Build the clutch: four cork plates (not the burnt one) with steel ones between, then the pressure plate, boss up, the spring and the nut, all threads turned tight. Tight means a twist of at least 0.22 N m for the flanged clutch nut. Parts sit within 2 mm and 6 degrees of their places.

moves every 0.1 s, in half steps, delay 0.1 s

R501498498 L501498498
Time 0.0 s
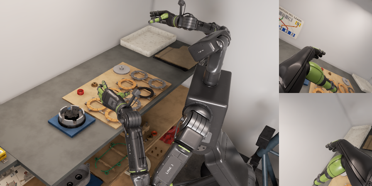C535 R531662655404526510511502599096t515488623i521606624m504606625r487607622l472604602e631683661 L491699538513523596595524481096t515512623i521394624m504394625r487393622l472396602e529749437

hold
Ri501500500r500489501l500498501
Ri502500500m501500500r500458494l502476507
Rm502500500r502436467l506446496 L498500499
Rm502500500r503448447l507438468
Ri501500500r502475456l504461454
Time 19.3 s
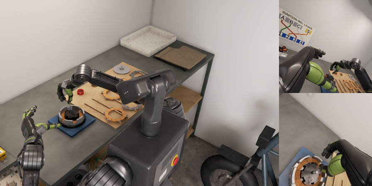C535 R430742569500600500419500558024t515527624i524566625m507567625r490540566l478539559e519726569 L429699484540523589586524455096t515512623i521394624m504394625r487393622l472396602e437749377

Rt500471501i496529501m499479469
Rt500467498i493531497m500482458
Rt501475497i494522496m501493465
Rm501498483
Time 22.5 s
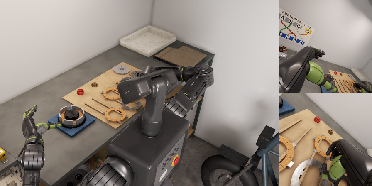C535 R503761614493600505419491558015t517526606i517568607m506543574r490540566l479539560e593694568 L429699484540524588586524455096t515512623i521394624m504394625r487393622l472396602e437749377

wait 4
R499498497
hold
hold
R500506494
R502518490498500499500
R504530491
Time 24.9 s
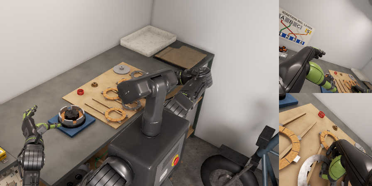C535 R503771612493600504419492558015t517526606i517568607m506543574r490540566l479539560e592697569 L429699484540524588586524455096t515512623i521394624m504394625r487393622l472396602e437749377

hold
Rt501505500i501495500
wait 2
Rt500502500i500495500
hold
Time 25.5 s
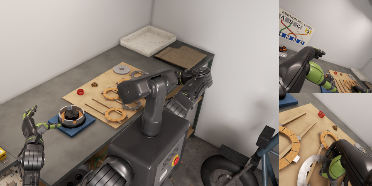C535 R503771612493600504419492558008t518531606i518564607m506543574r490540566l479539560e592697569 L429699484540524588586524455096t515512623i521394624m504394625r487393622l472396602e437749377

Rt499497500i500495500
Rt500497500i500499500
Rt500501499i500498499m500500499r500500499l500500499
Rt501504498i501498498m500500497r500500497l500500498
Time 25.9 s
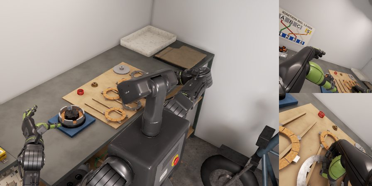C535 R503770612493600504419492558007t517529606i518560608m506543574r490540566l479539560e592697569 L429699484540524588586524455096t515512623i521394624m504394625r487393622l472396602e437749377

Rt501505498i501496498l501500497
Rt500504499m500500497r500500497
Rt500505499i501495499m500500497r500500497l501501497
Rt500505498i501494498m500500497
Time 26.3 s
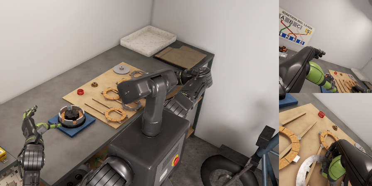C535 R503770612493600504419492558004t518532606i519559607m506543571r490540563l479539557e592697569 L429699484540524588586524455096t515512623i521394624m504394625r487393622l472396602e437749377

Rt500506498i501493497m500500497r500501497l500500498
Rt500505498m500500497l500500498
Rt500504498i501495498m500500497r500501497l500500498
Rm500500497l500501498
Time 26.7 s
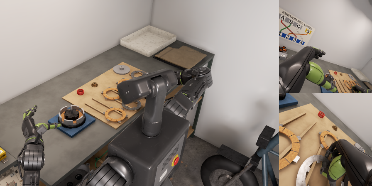C535 R503770612493600504419492558004t518533606i519559608m506544567r490541560l479540554e592697569 L429699484540523589586524455096t515512623i521394624m504394625r487393622l472396602e437749377

Rr500501498l500501498
Rm500501498r500501498
R501494498
R499484497501500498500t500505498i500493497r499501499l500501499
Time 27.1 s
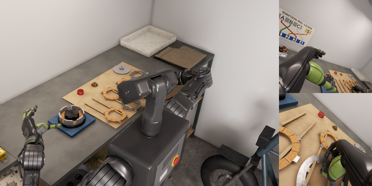C535 R503770612493600504419492558004t518533606i519559608m506544564r490542557l478541552e592697569 L429699484540523588586524455096t515512623i521394624m504394625r487393622l472396602e437749377

R498472499498500495500t500504498i500494497m500501499r499501499
R498468499495502491500
R498470499493500491500i501495498
R498476499493500491500t500505497
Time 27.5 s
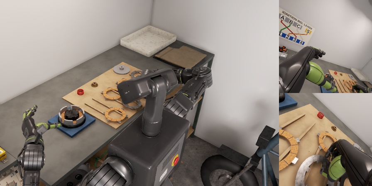C535 R503765612498600502419497559004t518532607i518559608m506545563r490543556l478542551e592697569 L429699484540524588586524455096t515512623i521394624m504394625r487393622l472396602e437749377

R498484499494500493500t500506496i501494497
Rt500507496
hold
Rm500499501r500500501
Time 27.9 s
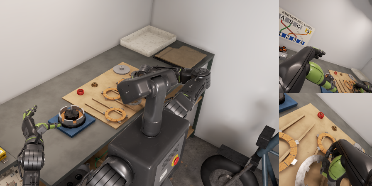C535 R503763612501600498419502559004t518532607i518559608m506545563r490543556l478542551e591699570 L429699484540524588586524455096t515512623i521394624m504394625r487393622l472396602e437749377

Rm500499502l501499501
hold
R499494497r500500501
R495480496m500500501l500500501
R489460491
R476438486504500502500
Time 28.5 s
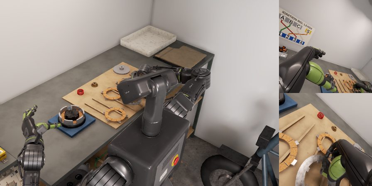C535 R503761612501600499419502559004t518532607i518559608m506544565r490542558l478541552e591699570 L429699484540524588586524455096t515512623i521394624m504394625r487393622l472396602e437749377

R459422479507500503500
R443418470514500508500
R432424466522500515500
R425428463525498519500
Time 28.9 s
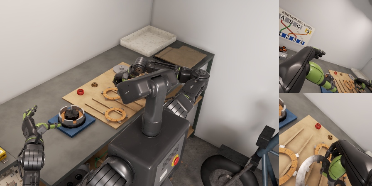C535 R493745607496600507419493559004t518532607i518559608m506544565r490542558l478541553e587704572 L429699484540524588586524455096t515512623i521394624m504394625r487393622l472396602e437749377

R421430461527498520500
R421434461527500520500e442546520
R419438460525500519500e430546519
R414448456518498514500
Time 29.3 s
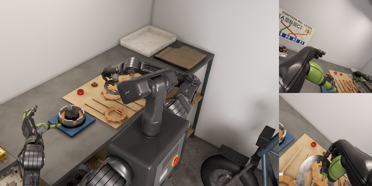C535 R475730600482595526422470555004t518532607i518559608m506544565r490542558l478541553e574714576 L429699484540524588586524455096t515512623i521394624m504394625r487393622l472396602e437749377

R411466453509500504500
R416494453496500490500
R423516456483500478500
R434528460476500473500
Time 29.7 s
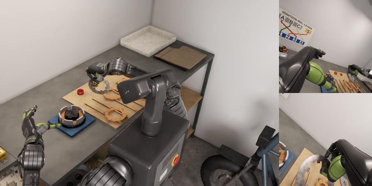C535 R456726590483595527421470554004t518532607i518559608m506544565r490542558l478541553e548723577 L429700484540523589586523455096t515512623i521394624m504394625r487393622l472396602e437749377

R442532463475498472500
R446534463474498474500
R447534465474500474500
R447536465475500472500
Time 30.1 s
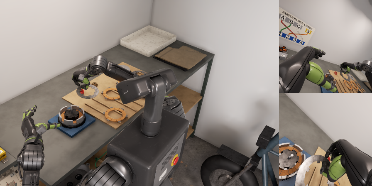C535 R445733583501599511417495556004t518532607i518559608m506544565r490542558l478541553e532723575 L429699484540523589586524455096t515512623i521394624m504394625r487393622l472396602e437749377

R445538465475500472500
R447542465478500476500
R452544470482500480500
R463542479489500489500
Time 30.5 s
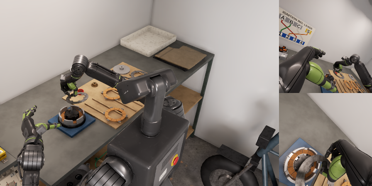C535 R433743574523597490420525554004t518532607i518559608m506544565r490542558l478541553e510721566 L429700484540523589586523455096t515512623i521394624m504394625r487393622l472396602e437749377

R477534486495500496500
R491518494
R499504497
hold
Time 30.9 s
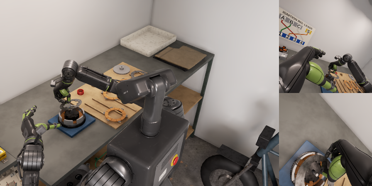C535 R428750571527595487421530553004t518532607i518559608m506544565r490542558l478541553e506722563 L429699484540523589586524455096t515512623i521394624m504394625r487393622l472396602e437749377

hold
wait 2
R504498502
R506498502
hold
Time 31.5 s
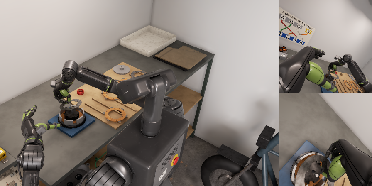C535 R428750571527595487421530553004t518532607i518559608m506544565r490542558l478541553e507722564 L429699484540523589586524455096t515512623i521394624m504394625r487393622l472396602e437749377

R503496499
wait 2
R503512499
R503526499500502500500
R504532502
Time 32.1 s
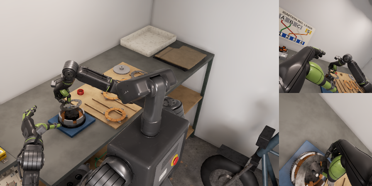C535 R429752571527595487421530553004t518532607i518559608m506544565r490542558l478541553e507724563 L429699484540523589586524455096t515512623i521394624m504394625r487393622l472396602e437749377

R504530502
R503518499
hold
hold
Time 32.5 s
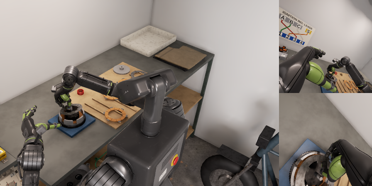C535 R429757571527595487421530554004t518532607i518559608m506544565r490542558l478541553e508726563 L429699484540523589586523455096t515512623i521394624m504394625r487393622l472396602e437749377

hold
hold
R504498502499502502500
hold
R504496502
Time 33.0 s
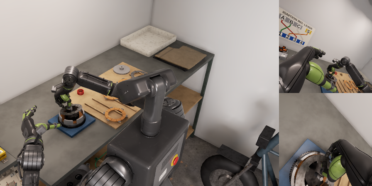C535 R429757571526596486421529555004t518532607i518559608m506544565r490542558l478541553e508726563 L429699484540523589586524455096t515512623i521394624m504394625r487393622l472396602e437749377

R504496502
hold
hold
Rt500505496i501495498
Rt500502499i500498500
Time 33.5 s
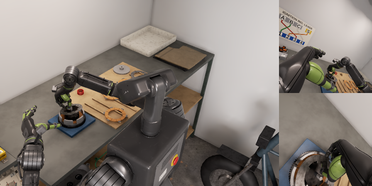C535 R429757572526596486421529555004t518532607i518559608m506544565r490542558l478541553e509726563 L429699484540523589586524455096t515512623i521394624m504394625r487393622l472396602e437749377

Rt500499500i500501500
R499498502t500496500i500503500
R497498503t500499500i500501500
R497496503t500498500i500502500
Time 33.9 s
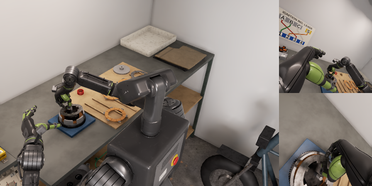C535 R429757572526596486422529555007t518530607i518561608m506544565r490542558l478541553e508726563 L429699484540523589586524455096t515512623i521394624m504394625r487393622l472396602e437749377

R497496503t499495499i499507499m500500501r500500501l500500501
R497498503t499492500i499508500m500499504r500499504l501498503
R496498505t498495498i499506500m500500506
R497498503t498494498i499505500m500500506r500500503l500500502
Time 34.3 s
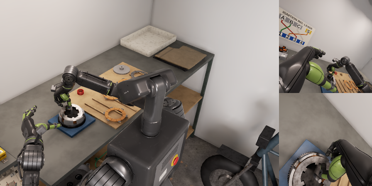C535 R428757572526596486422529555017t518523608i517567608m506544568r490542560l478540555e507725563 L429699484540523589586524455096t515512623i521394624m504394625r487393622l472396602e437749377

R498496504m500500505r500500502l500500502
Rr500500502
Rt500500498r500500502l500500502
R502496501r500500502
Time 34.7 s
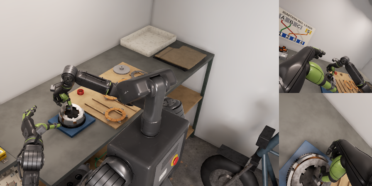C535 R427757573526596486421529555024t517518607i517571608m506544574r490542563l478540557e507725562 L429699484540523589586524455096t515512623i521394624m504394625r487393622l472396602e437749377

Rt500502498l501500502
Rr500499501l501500501
R500500500497500497500t500503498r500499501
R500502500496500494500l500499501
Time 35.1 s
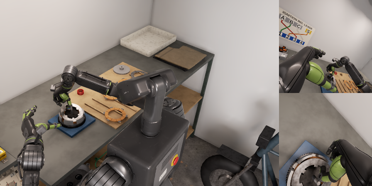C535 R427757573526595486421530554023t517519606i517571608m506544574r490541565l479540559e506725562 L429699484540523589586524455096t515512623i521394624m504394625r487393622l472396602e437749377

R500502500496500494500t500503498r500499501
R499504502494500493500
R501504503494500493500t499503499
R501504503494500493500
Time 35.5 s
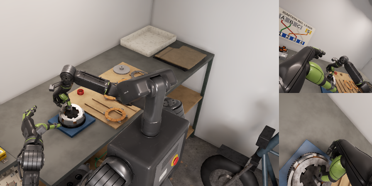C535 R427759573531593482423536553022t518520606i517571608m506544574r490540566l478539560e504724561 L429699484540523589586524455096t515512623i521394624m504394625r487393622l472396602e437749377

R501504503494500493500t499503498
R500504500494500493500t498503498
R500504500495500491500
R502504501495500491500t497503498
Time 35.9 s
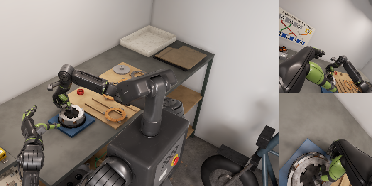C535 R427760573536591478425542551021t518521606i517571608m506544574r490540566l478539560e501722559 L429699484540523589586524455096t515512623i521394624m504394625r487393622l472396602e437749377

R504502500496500494500
R507502499497500497500
R507500499
Rt498502499
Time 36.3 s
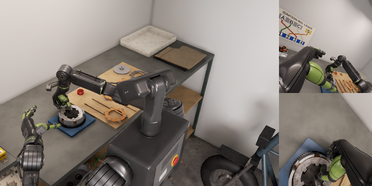C535 R428761572539589476427546550019t517523605i517571608m506544574r490540566l478539560e501722559 L429699484540523589586524455096t515512623i521394624m504394625r487393622l472396602e437749377

hold
Rt499501500
R502496501t499500500
R502484501
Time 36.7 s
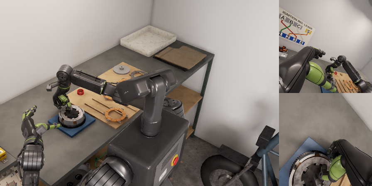C535 R428761572539589476427546550018t516524605i517571608m506544574r490540566l478539560e501722559 L429699484540523589586524455096t515512623i521394624m504394625r487393622l472396602e437749377

R503470499501500503500t499499500
R503458497505500509500
R506454496509500515500t499500500e521494522
R509456495513500521500
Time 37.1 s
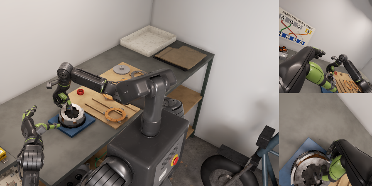C535 R428755571536591479425541551021t516521607i517571608m506544574r490540566l478539560e503721561 L429699484540523589586524455096t515512623i521394624m504394625r487393622l472396602e437749377

R509462493515500526500
R511466489515502528500t500501499
R511466489515502528500
R511468489515500526500t501500500
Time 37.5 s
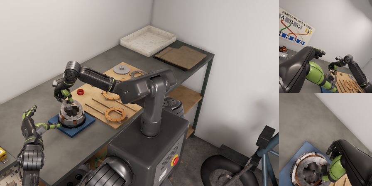C535 R429748570517598489420520556020t515522606i517571608m506544574r490540566l478539560e513724566 L429699484540523588586524455096t515512623i521394624m504394625r487393622l472396602e437749377

R509472489514500523500
R507480492510500517500
R506486496506500511500t501500500
R503492497
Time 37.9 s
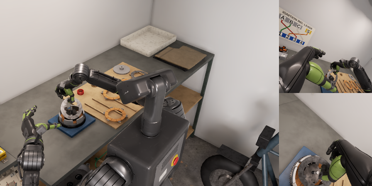C535 R430743569502600499418502557020t516522606i517571608m506544574r490540566l478539560e518727568 L429699484540523589586524455096t515512623i521394624m504394625r487393622l472396602e437749377

hold
hold
hold
hold
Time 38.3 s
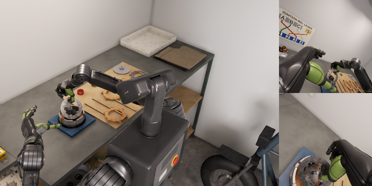C535 R430742569501600499418501557020t517522606i517571608m506544574r490540566l478539560e518727568 L429700484540523589586523455096t515512623i521394624m504394625r487393622l472396602e437749377

R502502501499500497500
R501508503496502494500t500500499
R498512504495502491500
R498512504493502491500
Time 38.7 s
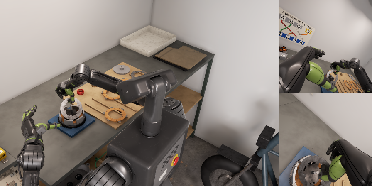C535 R430744569504600497418504558020t517522606i517571608m506544574r490540566l478539560e517727568 L429699484540523589586524455096t515512623i521394624m504394625r487393622l472396602e437749377

R498512504493504491500t499499500
R500512504493504491500
R500512504495502491500
R498510504495502491500
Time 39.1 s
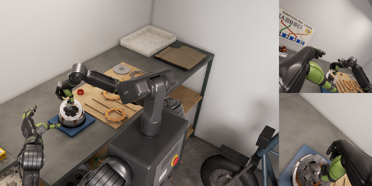C535 R429747570511599492420513559021t516521606i517571608m506544574r490540566l478539560e514726567 L429699484540523589586524455096t515512623i521394624m504394625r487393622l472396602e437749377

R499508502495502491500t500501500
R501506503494500493500
R502504501496500494500
R502504501496500494500t500501500
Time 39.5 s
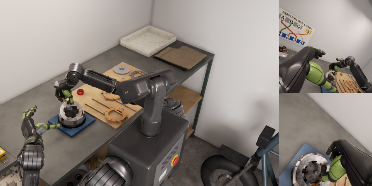C535 R429749571517598488422521559020t516522606i517571608m506544574r490540566l478539560e511725565 L429699484540523589586524455096t515512623i521394624m504394625r487393622l472396602e437749377

R500506500496500494500
R502506501495500496500
R502504501495500496500
R502504501496500494500
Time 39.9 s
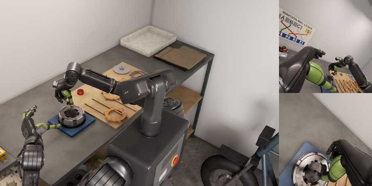C535 R429751571521597485423526558020t516522606i517571608m506544574r490540566l478539560e510724565 L429699484540523589586524455096t515512623i521394624m504394625r487393622l472396602e437749377

R502504501496500494500
R502504501496500494500
R502504501496500494500
R502504501496500494500
